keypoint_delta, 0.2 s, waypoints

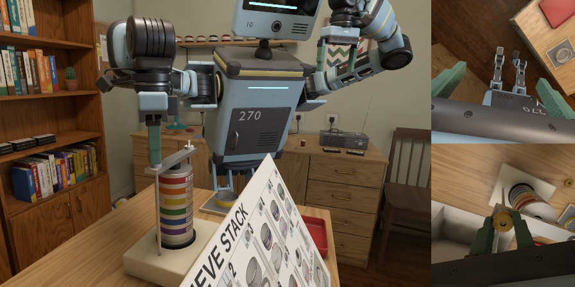R -114 147 480, 0 100 0, -23 0 97, 29. L 389 -34 881, 0 100 0, -95 0 -30, 110. Base. Camera 421, 0 25 97, 100 -2 0

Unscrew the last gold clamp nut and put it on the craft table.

R499500500513500521491500479 L500499500 B500500500
